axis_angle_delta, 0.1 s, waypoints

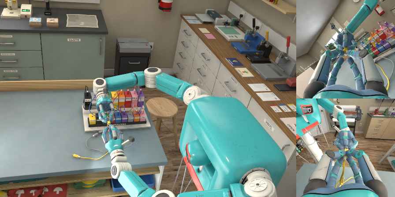R 431 -332 233, -9 96 -25, 72 -11 -68, 6, tips 0 -9 122, 7 0 122, 0 10 122, -12 0 123. L 426 -283 219, 8 -96 26, -100 -8 0, 16, tips 0 14 122, 13 0 123, 0 -15 124, -13 0 123. Base. Camera 623 744 1123, -27 -78 -56, -96 24 12

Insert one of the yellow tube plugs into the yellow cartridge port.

right position: 0.8 -5.0 0.1; rotation: -1.00 -0.02 -0.03 9.7; gripper: 0.0; thumb: 0.0 2.5 -1.9; index: -3.2 0.0 -3.0; middle: -0.1 -3.3 -2.9; ring: 3.8 0.0 -3.4
left position: 0.0 0.7 -0.2; rotation: 0.58 0.09 0.81 0.5; gripper: 2.8; thumb: 0.0 0.7 0.1; index: 0.9 0.0 0.0; middle: 0.0 -0.7 0.0; ring: -0.8 0.0 0.0
base: 0.0 0.0 0.0
